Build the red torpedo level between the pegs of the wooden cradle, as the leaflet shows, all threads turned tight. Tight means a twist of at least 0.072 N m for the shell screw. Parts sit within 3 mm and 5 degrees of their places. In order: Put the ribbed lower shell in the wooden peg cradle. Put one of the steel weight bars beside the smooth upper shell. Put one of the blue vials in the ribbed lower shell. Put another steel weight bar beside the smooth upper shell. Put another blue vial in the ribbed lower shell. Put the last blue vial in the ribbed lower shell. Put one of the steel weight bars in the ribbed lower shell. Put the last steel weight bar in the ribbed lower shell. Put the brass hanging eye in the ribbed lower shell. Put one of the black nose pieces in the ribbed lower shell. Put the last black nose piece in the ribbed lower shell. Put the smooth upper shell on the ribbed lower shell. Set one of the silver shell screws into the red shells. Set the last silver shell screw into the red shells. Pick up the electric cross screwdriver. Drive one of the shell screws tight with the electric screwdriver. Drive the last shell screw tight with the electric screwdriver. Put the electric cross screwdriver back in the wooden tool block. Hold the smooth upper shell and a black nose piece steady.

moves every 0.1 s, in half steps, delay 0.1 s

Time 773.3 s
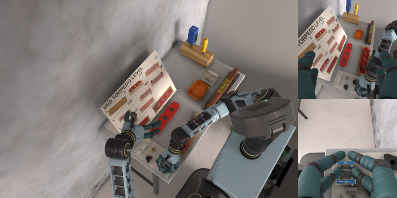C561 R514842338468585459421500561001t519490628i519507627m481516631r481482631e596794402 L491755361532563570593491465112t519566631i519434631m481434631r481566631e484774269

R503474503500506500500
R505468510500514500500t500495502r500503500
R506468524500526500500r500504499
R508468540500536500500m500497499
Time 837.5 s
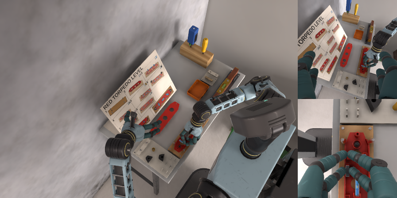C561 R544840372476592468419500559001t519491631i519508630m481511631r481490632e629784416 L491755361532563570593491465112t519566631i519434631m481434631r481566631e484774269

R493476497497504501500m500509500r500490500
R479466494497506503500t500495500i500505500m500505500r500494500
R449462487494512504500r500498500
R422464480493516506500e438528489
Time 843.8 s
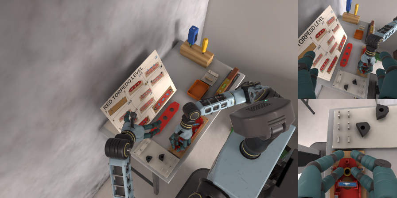C561 R532839365473584452420509560010t519487631i519513631m481514631r481486631e619789413 L491755361532563570593491465112t519566631i519434631m481434631r481566631e484774269

R514498497507502531500
R511500489525500518500
R503502486529500503500r500506499
R497502492514500491500
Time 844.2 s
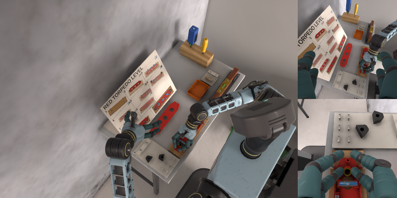C561 R533839365461581456420495560010t519487631i519513631m481514631r481486631e627788413 L492755361532563570593491465112t519566631i519434631m481434631r481566631e484774269

R494502500497500486500m500494498
R496502505490500487500
hold
Rm500493498
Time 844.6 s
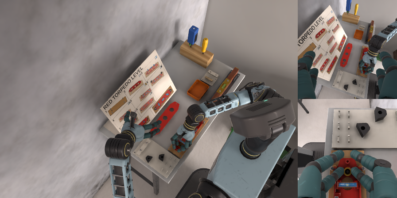C561 R532840365467584457420499560010t519487631i519513631m481514631r481486632e624789412 L491755361532563570593491465112t519566631i519434631m481434631r481566631e484774269

hold
Rr500506498
Rm500493497
Rt500494500i500506500m500499498r500500498
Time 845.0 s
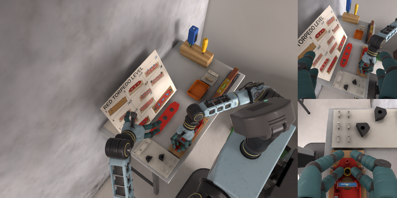C561 R532840365468584456420500560010t519487631i519513631m481514631r481486632e623789412 L491755361532563570593491465112t519566631i519434631m481434631r481566631e484774269

R503498499m500500498r500499498
Rm500501498r500498498
Rm500502499r500498498
Rr500498499
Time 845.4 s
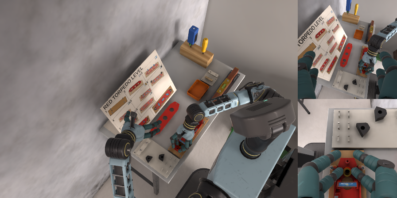C561 R532840365468584456420500560021t519481631i519518631m481515630r481484630e623789412 L491755361532563570593491465112t519566631i519434631m481434631r481566631e484774269

Rm500503501r500498501
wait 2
R501494498t500495500i500506500m500507501r500493501
R501486498m500507501
R495472496i500505500m500507501r500492501
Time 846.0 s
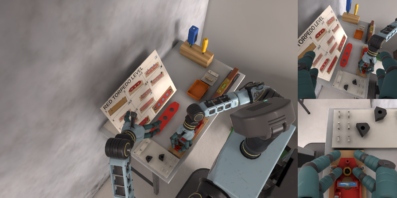C561 R532839365468584456420500560023t519480631i519520631m481518630r481482631e623789412 L491755361532563570593491465112t519566631i519434631m481434631r481566631e484774269

R486460492m500508501r500491501
R460456482m500508501r500492501
R433458474501502498500r500497500
R407466464m500502500r500501500
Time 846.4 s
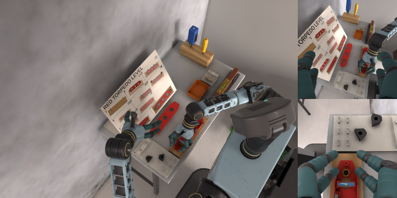C561 R530834364467584456420500560032t519476631i519524631m481524631r481475631e620789412 L492755361532563570593492465112t519566631i519434631m481434631r481566631e484774269

R394476459503502499500m500499500
R389486455504500500500
R390496453
R393506456503500499500m500499500
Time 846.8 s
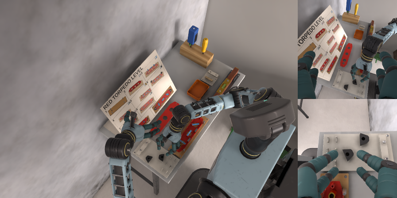C561 R513830358468585457420501560032t519476631i519525631m481526631r481475631e602793407 L491755361532563570593491465112t519566631i519434631m481434631r481566631e484774269

R400516459503502499500
R422524470
R446528479504502501500
R472522489
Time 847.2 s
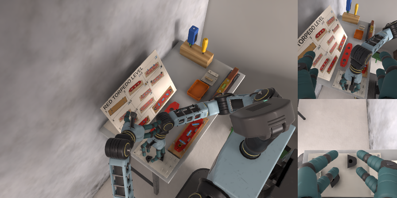C561 R496832351470586458420501561032t519476631i519525631m481525631r481475631e585792398 L491755361532563570593491465112t519566631i519434631m481434631r481566631e484774269

hold
hold
R503502499500500500500
hold
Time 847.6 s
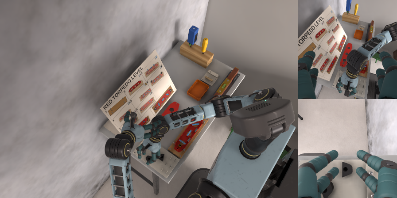C561 R492835349469586459421500561032t519476631i519525631m481525631r481475631e582792396 L491755361532563570593491465112t519566631i519434631m481434631r481566631e484774269

R503500499
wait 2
R504498501
hold
R504498501
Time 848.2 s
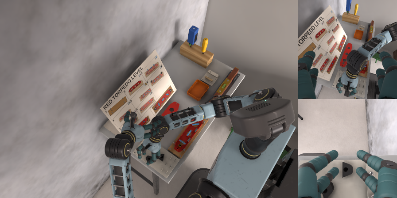C561 R492835349469586459421500561032t519476631i519525631m481525631r481475631e582792396 L491755361532563570593491465112t519566631i519434631m481434631r481566631e484774269

R504498501
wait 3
R502512501
R501524498499500502500
R501532498
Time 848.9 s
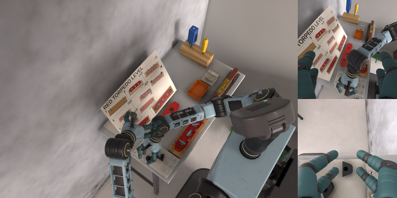C561 R492835349469586459421500561032t519476631i519525631m481525631r481475631e582792396 L491755361532563570593491465112t519566631i519434631m481434631r481566631e484774269

R503530499
R502526501
R502520501
hold
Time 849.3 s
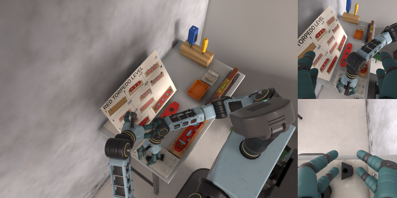C561 R492840349469586459421500561032t519476631i519525631m481525631r481475631e583793395 L491755361532563570593491465112t519566631i519434631m481434631r481566631e484774269

hold
hold
hold
R504500500t500506500i500495500m500495500r500505500
hold
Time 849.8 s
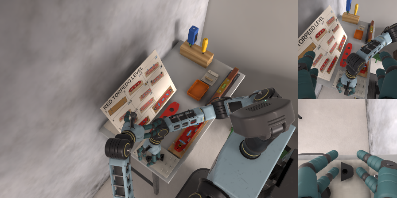C561 R492842349469586459421500561032t519476631i519525631m481525631r481475631e583793394 L491755361532563570593491465112t519566631i519434631m481434631r481566631e484774269

Ri500495500m500495500r500505500
Ri500498500m500498500r500502500
Rt500505498i500493498m500493498r500508498
R503496499t500510496i500487495m500486495r500514495
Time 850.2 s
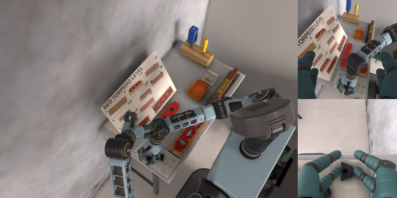C561 R492842349469586459421500561022t519482631i519520631m481520631r481480631e583793394 L491755361532563570593491465112t519566631i519434631m481434631r481566631e484774269

R502488501t500513495i500481492m500480492r500520492
R504478501499502502500t500497501i500502501m500498500r500501500
R509472505499512502500t500492503i500508504m500499501
R516472513497522503500r500501501
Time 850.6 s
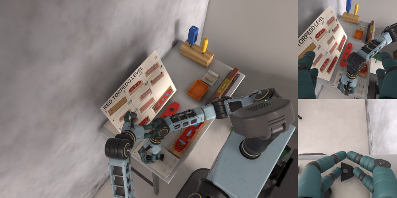C561 R492840349468586459421500561004t519489629i519509627m481519631r481481631e583793395 L491755361532563570593491465112t519566631i519434631m481434631r481566631e484774269

R530474522496534505500m500497500
R541474533495542507500
R554478543495546507500r500503499e585516524
R566480551495546507500m500496499
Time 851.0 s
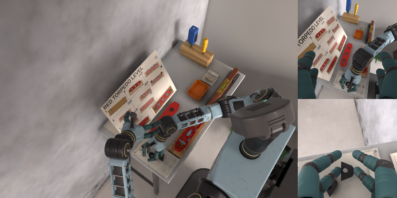C561 R497836353458584465435499576018t519483631i519517631m481519632r481480632e591795397 L491755361533563570593491465112t519566631i519434631m481434631r481566631e484774269

R577482562495548507500r500504499
R585484568495548507500r500504499
R592486572495548507500m500496499
R598490574497548507500m500495499
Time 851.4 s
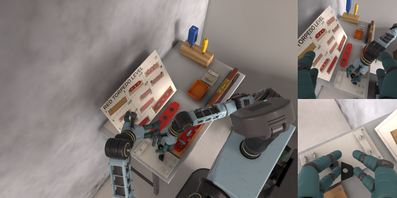C561 R509833364447581475458500591018t519482631i519517631m481519632r481481632e608797401 L491755361533563570593491465112t519566631i519434631m481434631r481566631e484774269

R602492579499548508500r500505498
R606494580499548508500m500495498
R608496581499548508500
R608498581501548509500r500505498e627434504
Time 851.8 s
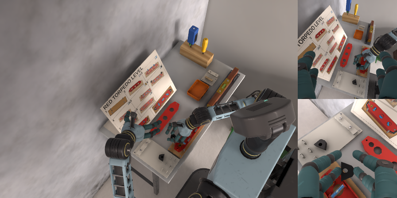C561 R525831377438578490484500599018t519482631i519517631m481519632r481481631e631793402 L491755361533563570593491465112t519566631i519434631m481434631r481566631e484774269

R606500580502548507500m500494498r500506498
R602500579502548507500
R598502575503548508500
R592506568503548508500
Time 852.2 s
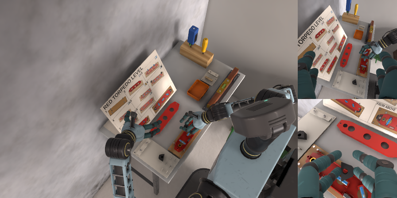C561 R543831391434575507512501599018t519482631i519517631m481519631r481481631e651782403 L492755361533563570593491465112t519566631i519434631m481434631r481566631e484774269

R586508561505548508500r500507498
R579510556503548508500m500493498
R568510550506550507500e547490407
R557512541506548507500
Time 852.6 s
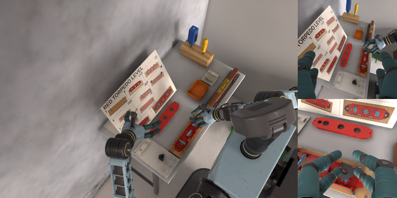C561 R556831402434571526538501593018t519482631i519517631m481519631r481481631e665773394 L492755361532563570593491465112t519566631i519434631m481434631r481566631e484774269

R542514529507542505500
R531516521505534504500
R518512509504522501500m500492498r500508498
hold
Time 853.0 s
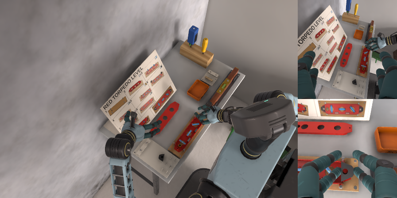C561 R563833408440568542558500582018t519482631i519517631m481519631r481481631e669774379 L492755361532563570593491465112t519566631i519434631m481434631r481566631e484774270

R504502500
Rm500492497
hold
Rr500509498
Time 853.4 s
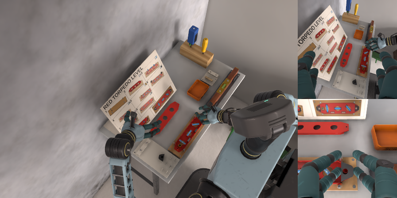C561 R563834408442568544560500580018t519482631i519517631m481518631r481481631e669775375 L491755361532563570593491465112t519566631i519434631m481434631r481566631e484774270

Rm500492497
hold
R501500498m500491497r500509497
hold
hold
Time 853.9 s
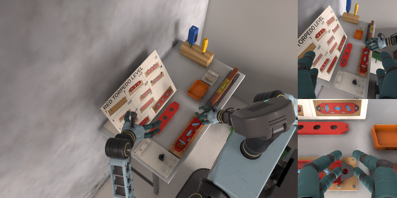C561 R563834408442568544560500580018t519482631i519517631m481518631r481482632e669775375 L491755361532563570593491465112t519566631i519434631m481434631r481566631e484774270

R501508498497498497500r500509497
R500514500496498494500
R499516502494498493500r500510497
R499510504494498493500m500490497r500510496
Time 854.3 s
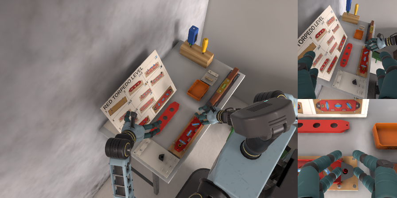C561 R563836408443570543560500580018t519482631i519517631m481518631r481482632e668776377 L491755361532563570593491465112t519566631i519434631m481434631r481566631e484774270

R497506503493498491500
R497502503492498488500
R494502504491500486500
R494500504487500484500e480510546
